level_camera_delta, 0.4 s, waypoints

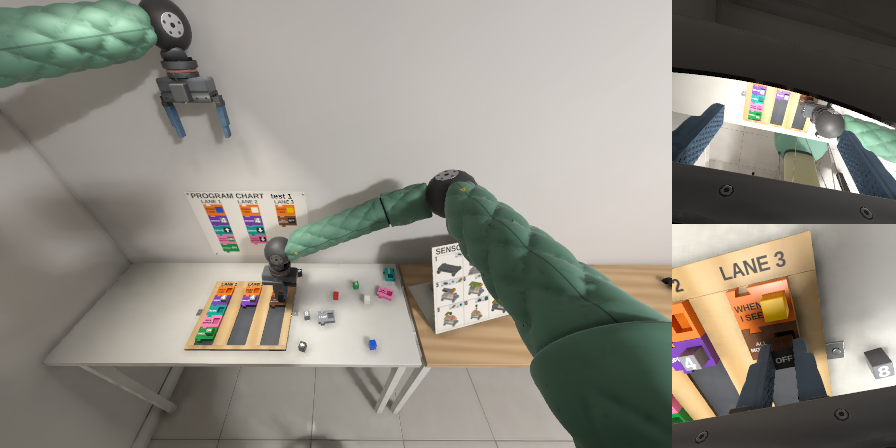R -194 706 462, -10 99 -9, 99 10 -1, 19. L -344 186 606, 0 100 0, 100 0 0, 110. Camera 761, 0 63 77, 100 0 0

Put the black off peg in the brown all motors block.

R502508502504500496481 L500500500500500500500
